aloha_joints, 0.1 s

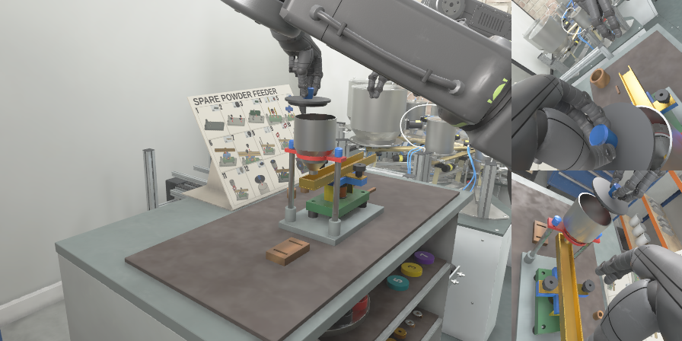R joints 114 71 -88 119 113 -71 -5, 425 -209 291, 0 0 -100, 56 83 0, 81, tips 13 -11 103, 20 89 104, 5 89 105, -9 34 55, -18 33 50. L joints 122 30 -106 90 135 -55 -28, 505 6 307, 2 -5 -100, -19 98 -5, 12, tips 13 -28 104, 20 -53 105, 4 -52 104, -8 -36 47, -18 -35 42. Torso joints 717. Base. Camera 29 688 397, 64 -71 -29, -75 -67 0
[2.132, 0.530, -1.849, 1.575, 2.354, -0.955, -0.497, 0.15, 0.013, -0.028, 0.104, 0.020, -0.053, 0.105, 0.004, -0.052, 0.104, -0.008, -0.036, 0.047, -0.018, -0.035, 0.042, 1.998, 1.245, -1.537, 2.081, 1.966, -1.233, -0.081, 1.00, 0.013, -0.011, 0.103, 0.020, 0.089, 0.104, 0.005, 0.089, 0.105, -0.009, 0.034, 0.055, -0.018, 0.033, 0.050, 0.717, 0.000, 0.000, 0.000]

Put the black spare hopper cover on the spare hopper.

[2.125, 0.525, -1.866, 1.642, 2.328, -0.888, -0.451, 0.00, 0.016, -0.050, 0.094, 0.018, -0.040, 0.100, 0.004, -0.042, 0.100, -0.008, -0.036, 0.047, -0.018, -0.035, 0.042, 1.999, 1.243, -1.537, 2.080, 1.965, -1.234, -0.081, 1.00, 0.013, -0.011, 0.103, 0.020, 0.089, 0.104, 0.005, 0.089, 0.105, -0.009, 0.034, 0.055, -0.018, 0.033, 0.050, 0.717, 0.000, 0.000, 0.000]
